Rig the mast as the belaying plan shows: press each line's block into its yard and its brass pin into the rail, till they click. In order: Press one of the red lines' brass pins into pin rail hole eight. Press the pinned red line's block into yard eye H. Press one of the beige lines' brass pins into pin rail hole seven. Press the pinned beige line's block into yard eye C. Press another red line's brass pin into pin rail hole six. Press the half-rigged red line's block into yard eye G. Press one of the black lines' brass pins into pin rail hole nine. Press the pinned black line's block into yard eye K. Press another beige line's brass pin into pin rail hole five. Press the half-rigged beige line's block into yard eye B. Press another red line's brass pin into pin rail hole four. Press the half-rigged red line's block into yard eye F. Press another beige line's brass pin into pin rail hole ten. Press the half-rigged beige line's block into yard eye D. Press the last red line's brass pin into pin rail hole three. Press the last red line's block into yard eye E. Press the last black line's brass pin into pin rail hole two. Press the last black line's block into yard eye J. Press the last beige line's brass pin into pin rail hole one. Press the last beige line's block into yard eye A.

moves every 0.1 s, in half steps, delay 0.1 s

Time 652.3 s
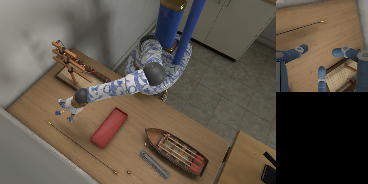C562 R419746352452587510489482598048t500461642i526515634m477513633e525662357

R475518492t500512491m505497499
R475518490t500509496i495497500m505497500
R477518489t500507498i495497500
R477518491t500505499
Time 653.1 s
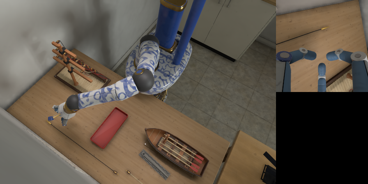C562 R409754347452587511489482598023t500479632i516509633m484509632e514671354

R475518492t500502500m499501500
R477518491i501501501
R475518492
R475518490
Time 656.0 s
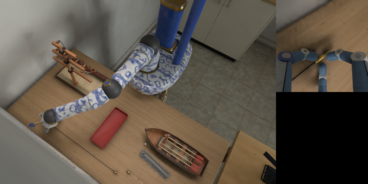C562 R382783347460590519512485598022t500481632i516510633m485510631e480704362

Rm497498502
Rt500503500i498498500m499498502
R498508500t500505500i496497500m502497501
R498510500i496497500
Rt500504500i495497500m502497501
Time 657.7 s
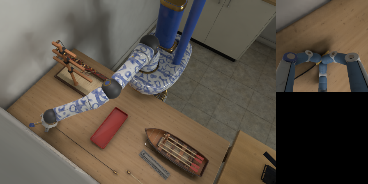C562 R381783347460590519512485598004t500489632i506504630m491508632e480704362

R500482500
R500468500t500503498i502501503m504494496
R500462500m503495496
R500466500e510486495
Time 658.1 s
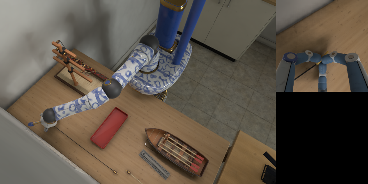C562 R381779347460590519512485598005t500489632i507504631m490507632e481700361

R500474500i501500501
R500486500
hold
hold
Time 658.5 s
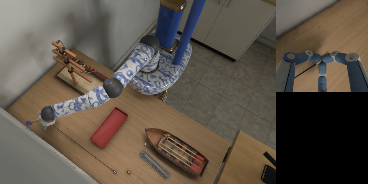C562 R381774347460590519512485598006t500489632i508505632m490507632e481699361

hold
hold
R506488498498500500500i499500500m504495496
R512474493496498500500
R521454485492498503500m505495495
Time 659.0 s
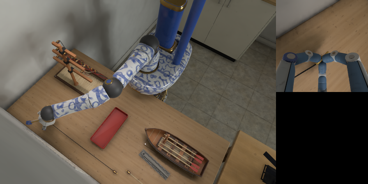C562 R382773347459590518512486598006t500489632i508505632m490507632e483696360

R529438480488498503500
R536418476486496503500
R542406473484496501500
R546402469482496501500
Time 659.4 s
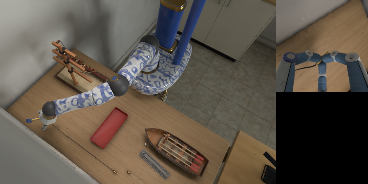C562 R388758342457590509510495599006t500489632i508505632m490507632e493681358

R546400469482496501500t500504497i498499499m506494494e554422504
R544400469482496503500t500505497e555428508
R544400469484496503500m507494494e551430515
R544402469482496501500e547434519
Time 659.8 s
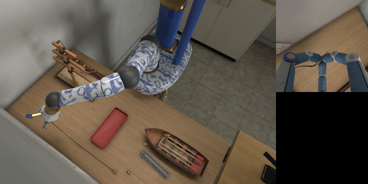C562 R398738335455589495507509599006t500489632i508505632m490507632e504664360

R544402471482496501500
R544402471482494501500
R544402471484494501500t500504497i499499499m506494494
R544402469482496501500m505495495
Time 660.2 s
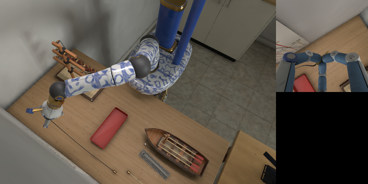C562 R407717328455587481503522598006t500489632i508505632m490507632e514651365

R542404469482496501500m506494494
R544404469482494501500m506495495
R544402471482494501500i499500500e532464530
R544402471482496501500
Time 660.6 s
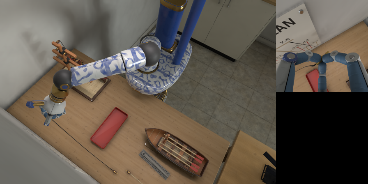C562 R416696321455583469499535594006t500489632i508505632m490507632e521642373

R544402469482496501500
R542404469482494499500m506494494
R542404469482494499500t500503498m505495495
R542402469482494501500t500504497i498499499m506494494
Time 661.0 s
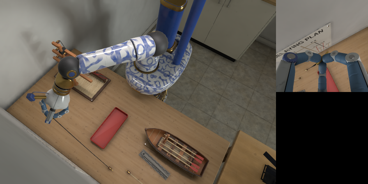C562 R426676315456578457496546588006t500489632i508505632m490507632e526636379

R544402469482494501500t500503498i499500500
R544402469482494499500m505495495e513486521
R542404471482496499500
R544402469480494501500t500504497i498499499m506494494
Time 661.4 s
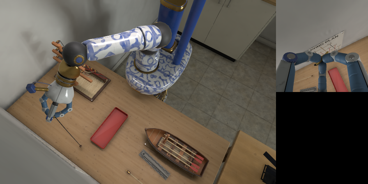C562 R435655308457572445492557582006t500489632i508505632m490507632e529632384

R544402471480494501500m507494494
R542404471482494501500i497499499
R542410471484492501500
R538422475490486507500
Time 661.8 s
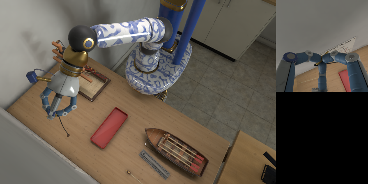C562 R444634301459564435489567573006t500489632i508505632m490507632e528630387

R535438484497480514500
R530460494507472522500
R524478500514466529500
R520492507520462535500
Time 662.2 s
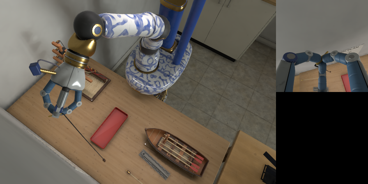C562 R451623298462560430473566571006t500489632i508505632m490507632e526629389

R521500509522460537500e507494510
R521502509525458538500
R521502509523458539500
R517500511520464533500
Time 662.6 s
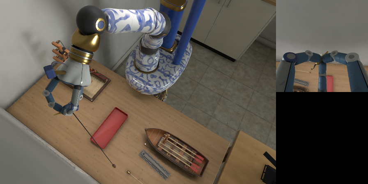C562 R456623300467562429435539565006t500489632i508505632m490507632e527627392

R515500509518470527500
R510502505513476521500
R506500502509484513500
Ri499500499m506495494
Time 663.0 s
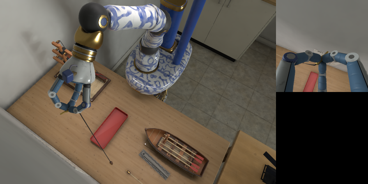C562 R459623301470564430417518553006t500489632i508505632m490507632e527626394

R500500502500498502500t500503498m505496495
hold
R500500502500500500500i499500500m505495495
hold
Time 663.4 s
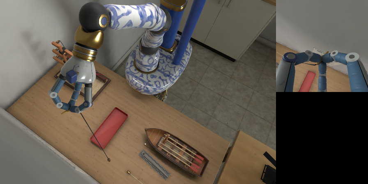C562 R459623302470564430416516551006t500489632i508505632m490507632e527626394

hold
hold
hold
hold
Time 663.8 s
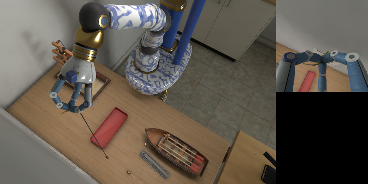C562 R459623302470565430416516551006t500489632i508505632m490507632e527626394

R502500502502496504500
R506498504505490510500
R510498505509480517500
R512500505514470525500
